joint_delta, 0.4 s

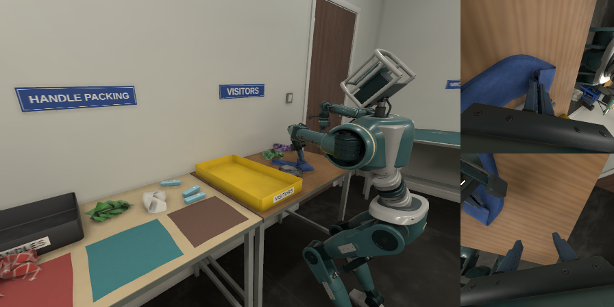R joints 99 59 -81 109 -80 103 21, 420 -269 952, 1 0 -100, 51 -86 0, 61. L joints 90 -19 -104 34 -60 108 -54, 432 -79 836, -51 15 -85, -81 26 53, 4. Torso joints 281. Base. Camera -289 1059 1287, 76 -58 -30, -61 -79 -2

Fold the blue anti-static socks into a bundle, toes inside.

R500500500500500499499500 L474446484381486532441496 B500500500
